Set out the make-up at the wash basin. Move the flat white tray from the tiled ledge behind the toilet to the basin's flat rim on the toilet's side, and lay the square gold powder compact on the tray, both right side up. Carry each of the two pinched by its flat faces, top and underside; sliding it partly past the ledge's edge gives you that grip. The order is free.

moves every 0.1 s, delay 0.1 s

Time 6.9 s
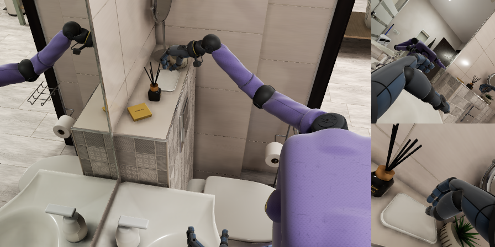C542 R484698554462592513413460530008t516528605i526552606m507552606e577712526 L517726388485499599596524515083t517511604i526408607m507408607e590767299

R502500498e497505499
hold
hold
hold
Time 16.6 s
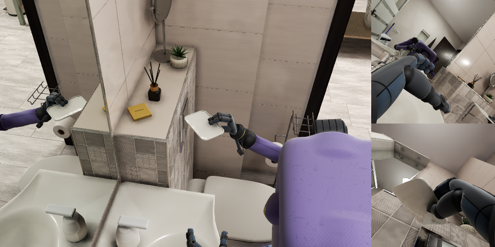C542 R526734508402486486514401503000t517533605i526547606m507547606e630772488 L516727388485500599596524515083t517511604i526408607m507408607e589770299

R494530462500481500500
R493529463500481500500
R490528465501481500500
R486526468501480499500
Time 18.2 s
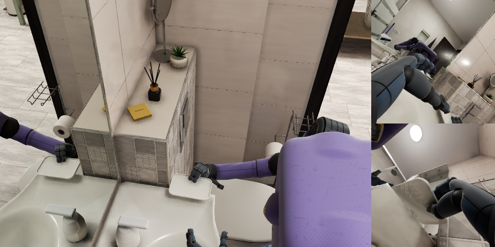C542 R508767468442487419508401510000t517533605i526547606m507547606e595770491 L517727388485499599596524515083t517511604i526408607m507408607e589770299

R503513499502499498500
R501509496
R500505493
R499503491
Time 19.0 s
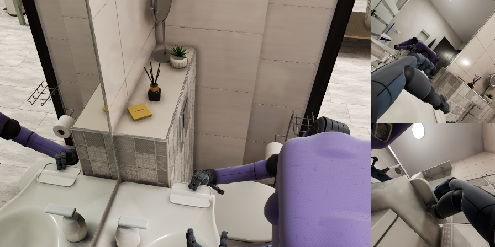C542 R509775465443491419505400508000t517534605i526547606m507547606e592770489 L516727388485500599596524515083t517511604i526408607m507408607e589770299

hold
Rt502513495i500490495m500494497
Rt501500500i500501500m500501500
Rt500498500i500502500m500502500
Rt500496500i500504500m500504500
Rt500491500i500508499m500508499
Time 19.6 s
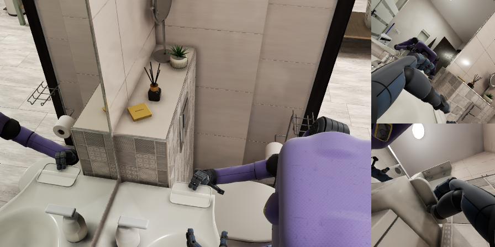C542 R509775465443491419505400508001t516533605i526550607m507550607e593770489 L516727388485500599596524515083t517511604i526408607m507408607e589770299

Rt500489500m500508499
Rt501489501m500505500
Rt501490501i500501500m500501500
Rt502492501
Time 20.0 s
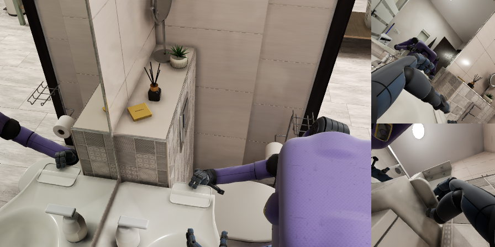C542 R509775465443491419505400508017t515525604i526557606m507557606e592770489 L516727388485500599596524515083t517511604i526408607m507408607e589770299

Rt502493501
Rt503495502
hold
hold
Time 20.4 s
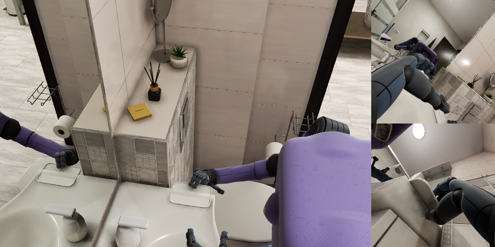C542 R509775466443491419505400507020t515521605i526557606m507557606e592770489 L516727388485500599596524515083t517511604i526408607m507408607e589770299

R504499508502501499500i500501500m500501500
R507497520504503497500t503497501
R509493529505505496500t501501500
R508489529504508497500t499503499i500501500m500501500
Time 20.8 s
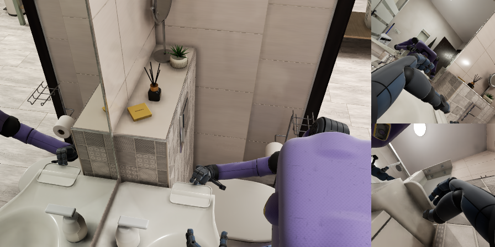C542 R510774471440496420502400503023t518518606i526557606m507557606e595769493 L516727388485499599596524515083t517511604i526408607m507408607e589770299

R504480521502513498500t499504499e526502507
R500471513501517499500
R499466509500519500500
R498465509500519501500
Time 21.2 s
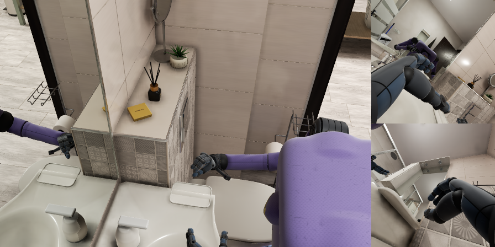C542 R511765480425501434499400500021t517522606i526558606m507558606e607769497 L517727388485500599596524515083t517511604i526408607m507408607e589770299

R498465508500519501500
R498465508499519501500
R498465508499519500500
R498465508500520500500
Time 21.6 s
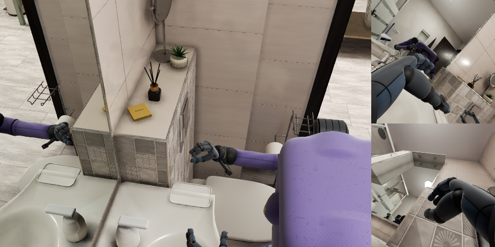C542 R509750485409500458500400500020t517522605i526558606m507558606e617771494 L516727388485500599596524515083t517511604i526408607m507408607e589770299

R497466509500520500500
R497466508500519500500
R495465507499519499500
R494464507499519497500
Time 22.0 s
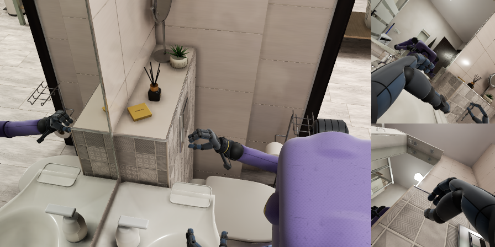C542 R507736490401501486499400500020t517522605i526558606m507558606e620774487 L516727388485500599596524515083t517511604i526408607m507408607e589770299

R492463506499518494500
R490464505498517491500
R489466504497515489500
R488467503496514488500
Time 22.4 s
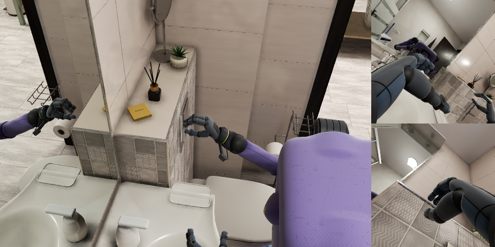C542 R502721493402512513489401504020t517522605i526558606m507558606e613775484 L516727388485500599596524515083t517511604i526408607m507408607e589770299

R486469502495513486500e460486522
R486471501495511485500e454481523
R486473501495510484500
R485474500494509483500
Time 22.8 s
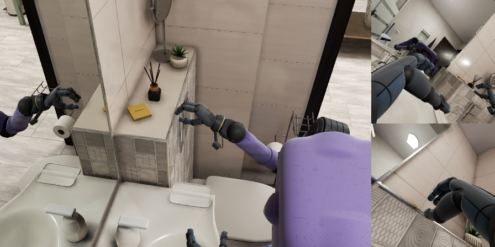C542 R496708494410533528470406514020t517522605i526558606m507558606e596770492 L516727388485500599596524515083t517511604i526408607m507408607e589770299

R485474500494509483500
R485475500494509484500
R484476500494508484500
R482479500493508484500
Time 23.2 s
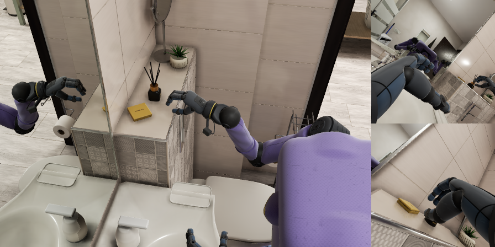C542 R489698494425556535450417527020t517522605i526558606m507558606e572757493 L516727388485500599596524515083t517511604i526408607m507408607e589770300

R479485501493509484500
R475492501492509485500e467463487
R471499501491509486500e475464494
R469505502490509487500e479465496
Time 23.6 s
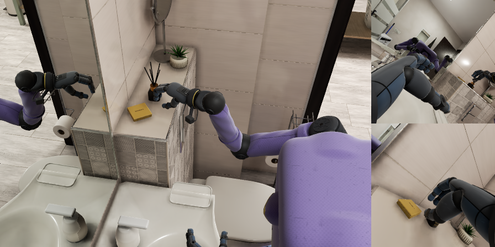C542 R479694495446576536437435543020t517522605i526558606m507558606e554741488 L516727388485499599596524515083t517511604i526408607m507408607e589770299

R469508502490509487500e482466497
R471508502491508488500e484467494
R478506502493506491500e488475491
R485504501495504494500e492483491
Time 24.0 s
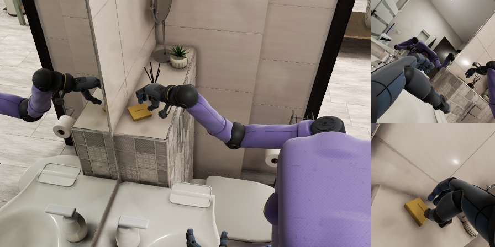C542 R466698496466589530434455560020t517522605i526558606m507558606e546725486 L516727388485500599596524515083t517511604i526408607m507408607e589770299

R493502500
hold
hold
hold
hold
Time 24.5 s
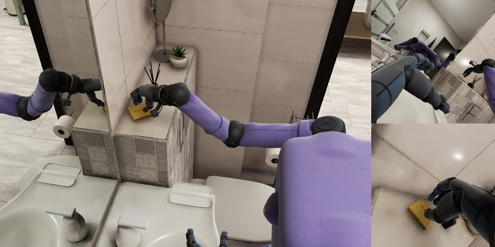C542 R463699496470591528433459563020t517522605i526558606m507558606e544721483 L516727388485499599596524515083t517511604i526408607m507408607e589770299

hold
R502499501
hold
R501499501
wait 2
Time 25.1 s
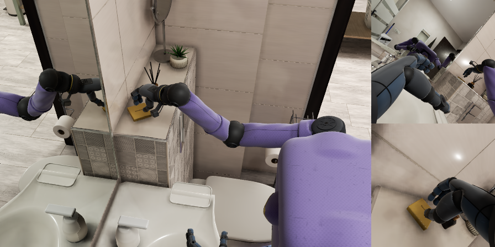C542 R463699496470591528433459562020t517522605i526558606m507558606e544721484 L516727388485500599596524515083t517511604i526408607m507408607e589770299

hold
Rt516504500i500511503m500511503
Rt535523492i500533502m500533502
Rt542540478i500558488m500558488
Rt527551466i500556479m500556479
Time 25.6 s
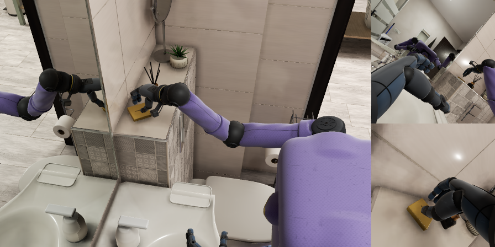C542 R463699496470591528433459562027t533527605i526570609m507570609e544721484 L516727388485500599596524515083t517511604i526408607m507408607e589770299

Rt502548463i500536481m500536481
Rt489532475i500515488m500515488
Rt492514489i500507493m500507493
Rt496503498i500498501m500498501
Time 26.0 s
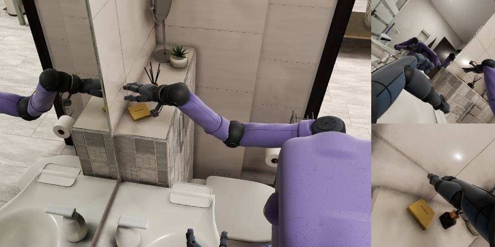C542 R463699496470591528433459562026t558583566i526625590m507625590e544721484 L516727388485500599596524515083t517511604i526408607m507408607e589770299

Rt501498501i500481512m500481512
Rt502496503i500466515m500466515
Rt504495503i500462510m500462510
Rt504497502i500472504m500472504
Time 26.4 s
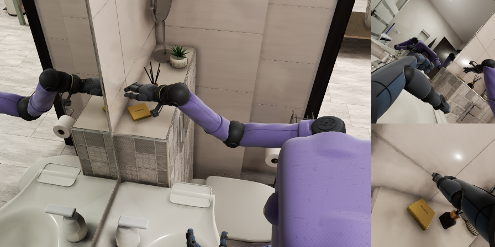C542 R463699496470591528433459562009t555585565i526609599m507609599e544721484 L516727388485500599596524515083t517511604i526408607m507408607e589770299

hold
Rt501499501i500492499m500492499
hold
R501500502i500497499m500497499
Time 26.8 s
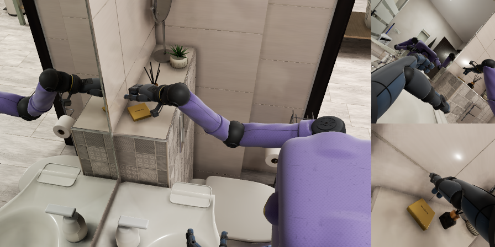C542 R463699496470591528433459562000t559582567i526581603m507581603e544721484 L516727388485500599596524515083t517511604i526408607m507408607e589770299

R499507510
R496515519e506506512
R495520523e507507514
R495522522e507509511
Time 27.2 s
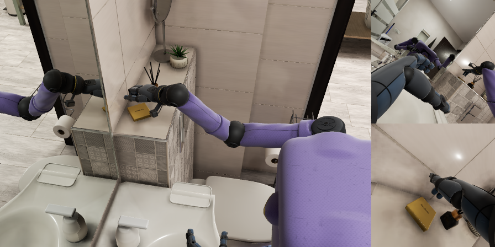C542 R462703500470591528433459562000t559581568i526579602m507579602e545723486 L516727388485499599596524515083t517511604i526408607m507408607e589770299

R497522515
R500519506
R501514498
R501509492
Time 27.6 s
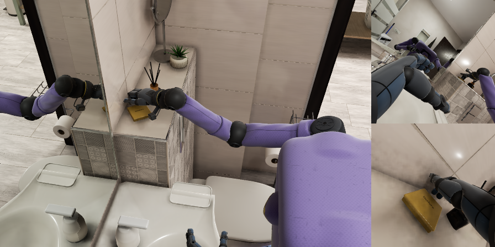C542 R460713507470591528433459563000t559581568i526579602m507579602e548728490 L516727388485500599596524515083t517511604i526408607m507408607e589770299

R503504486
R507501482
R510499480
R512498479500499500500
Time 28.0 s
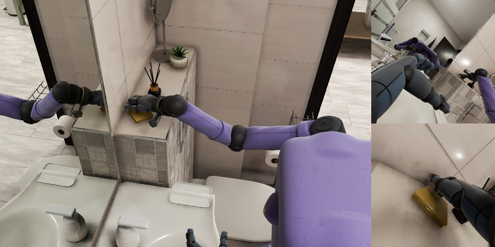C542 R461716501470591528433459562000t559581568i526579602m507579602e549731488 L516727388485500599596524515083t517511604i526408607m507408607e589770299

R514498480500496500500
R516499482500493500500
R517499484500492500500
R518499485500491499500
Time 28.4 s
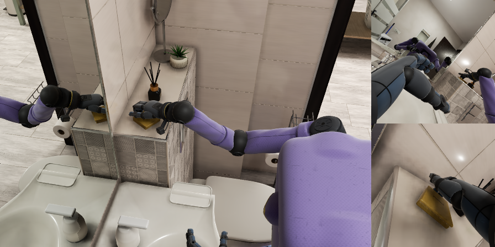C542 R466716493468591526430459558000t559581568i526579602m507579602e550735486 L516727388485499599596524515083t517511604i526408607m507408607e589770299

R518499485500489499500
R518499487500488500500
R516499490500489500500
R512499493500492500500
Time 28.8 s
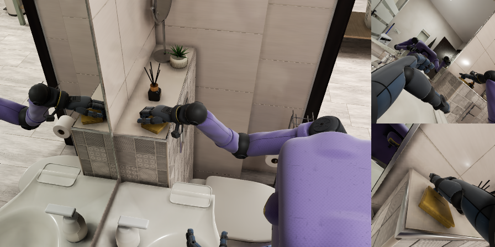C542 R473716486465591521422459547000t559581568i526579602m507579602e554740488 L516727388485499599596524515083t517511604i526408607m507408607e589770299

R507499496
hold
hold
hold
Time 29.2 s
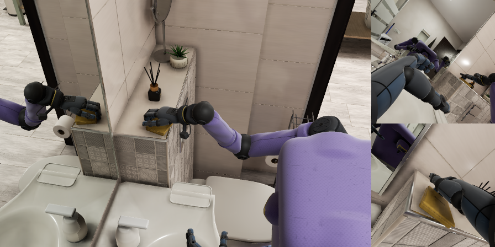C542 R476716484464591519418459541000t559581568i526579602m507579602e555742489 L516727388485500599596524515083t517511604i526408607m507408607e589770299

R506498498500495500500
R511498496500491500500
R514499496500490500500e508505510
R515499495500489500500
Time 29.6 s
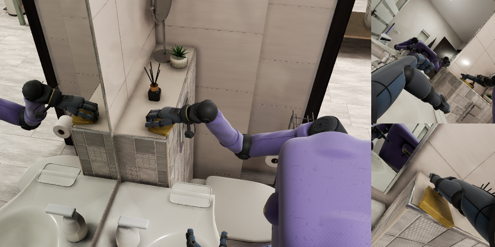C542 R479716483462591515415459534000t559581568i526579602m507579602e557743490 L516727388485499599596524515083t517511604i526408607m507408607e589770299

R513499496500490500500
R509497497500493501500
R506490498501496505500
R504485499502499510500
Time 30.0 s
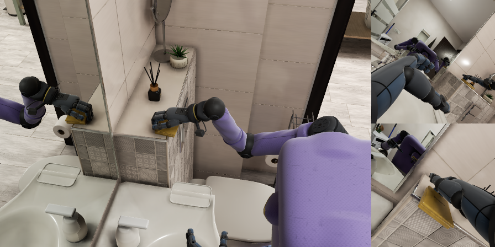C542 R483715481459591511412458522000t559581568i526579602m507579602e560745493 L516727388485500599596524515083t517511604i526408607m507408607e589770299

R505488499503500514500
R506495498504500517500
R507499498505500518500
R508500498505499519500
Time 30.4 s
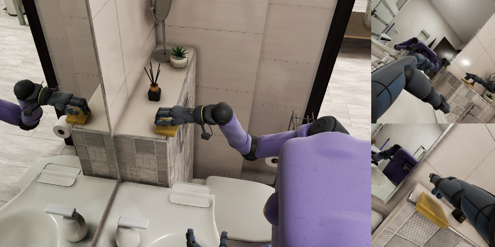C542 R485711481440579515424438519000t559581568i526579602m507579602e565750494 L516727388485499599596524515083t517511604i526408607m507408607e589770299

R508499498504499519500
R508500499504500519500
R508500498505500518500
R509501498505499518500
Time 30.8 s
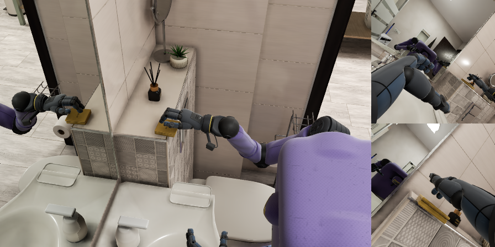C542 R487711480421558519444418514000t559581568i526579602m507579602e577760494 L516727388485500599596524515083t517511604i526408607m507408607e589770299

R510501498504499519500
R511502497504500519500
R514502496504500519500
R518503495504499519500
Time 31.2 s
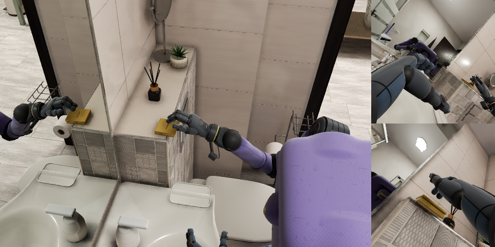C542 R491711479408532522469405508000t559581568i526579602m507579602e589769489 L516727388485500599596524515083t517511604i526408607m507408607e589770299

R520504495504499518500
R520504495504500517500
R516504496503500513500
R511503497502500509500
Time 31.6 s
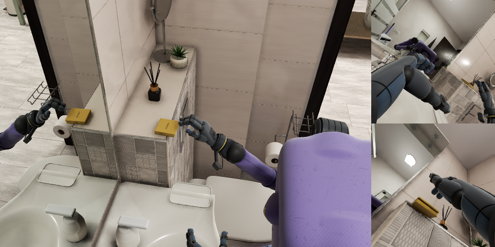C542 R499713477403506522494400502000t559581568i526579602m507579602e601777471 L516727388485500599596524515083t517511604i526408607m507408607e589770299

R506500499
R503499500
hold
hold
Rt501499500
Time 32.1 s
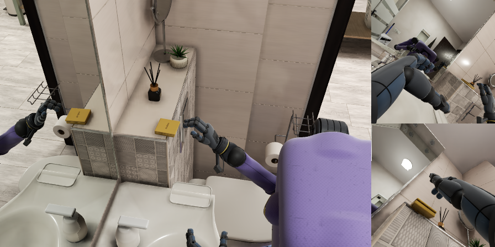C542 R501713477402501522500400501000t559581568i526579602m507579602e604778462 L516727388485499599596524515083t517511604i526408607m507408607e589770299

Rt508488508i500502501m500502501
Rt509463524i500506503m500506503
Rt490437535i500508504m500510504
Rt456423529i500508503m500511503
Rt455441516i500508502m500508502
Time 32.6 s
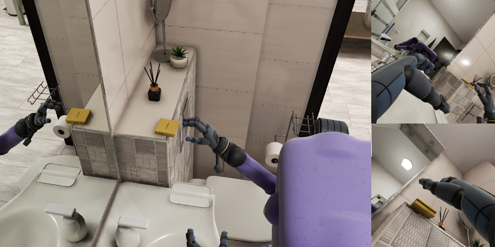C542 R501713477402501522500400501019t567550589i526584605m507584605e604778462 L516727388485499599596524515083t517511604i526408607m507408607e589770299

Rt467466502
Rt486484497
Rt491493498
R500499500t494506500i500494500m500494500
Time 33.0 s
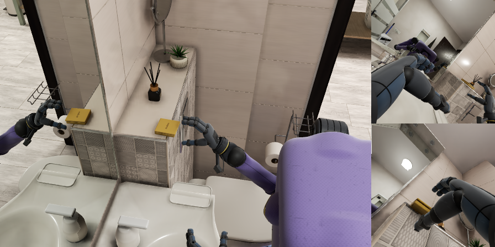C542 R501713477402501522500400501083t522492605i526592607m507592607e604778462 L516727388485499599596524515083t517511604i526408607m507408607e589770299

R495499502t497510501i500488500m500488500
R489498503t499514501i500488500m500488500
R486498504t500512500i500489500m500489500
R486499504t500511500i500488500m500488500
